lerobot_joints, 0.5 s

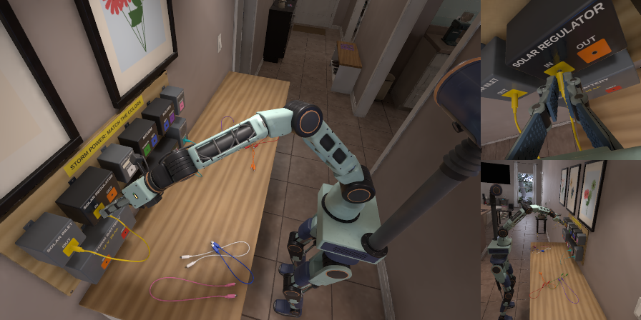R joints -6 42 35 72 -58 27 -105, 758 343 373, 74 30 -61, 2 -91 -42, 10. Torso joints 443. Base. Camera 335 625 992, 13 -69 -71, -97 -25 7
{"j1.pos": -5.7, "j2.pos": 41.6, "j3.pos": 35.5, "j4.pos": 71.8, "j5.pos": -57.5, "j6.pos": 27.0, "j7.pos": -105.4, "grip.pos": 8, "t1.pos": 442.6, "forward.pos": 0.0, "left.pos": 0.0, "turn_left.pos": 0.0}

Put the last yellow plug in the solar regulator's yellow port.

{"j1.pos": -18.0, "j2.pos": 39.2, "j3.pos": 16.4, "j4.pos": 75.7, "j5.pos": -74.7, "j6.pos": 18.1, "j7.pos": -79.0, "grip.pos": 0, "t1.pos": 442.7, "forward.pos": 0.0, "left.pos": 0.0, "turn_left.pos": 0.0}
